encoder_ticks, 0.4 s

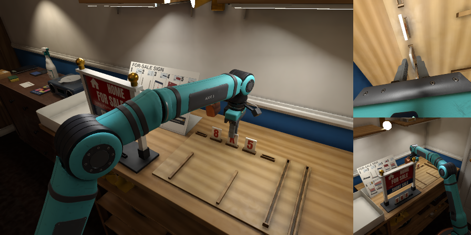R joints 10 25 70 0 84 -106, 893 -144 77, 0 0 -100, -99 -10 0, 24. Base. Camera 202 -448 600, 64 57 -52, 65 -76 -4
2160,2329,2850,2047,3009,845,24,0,0,2048

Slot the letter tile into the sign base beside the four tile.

2160,2330,2851,2048,3009,845,0,0,0,2048
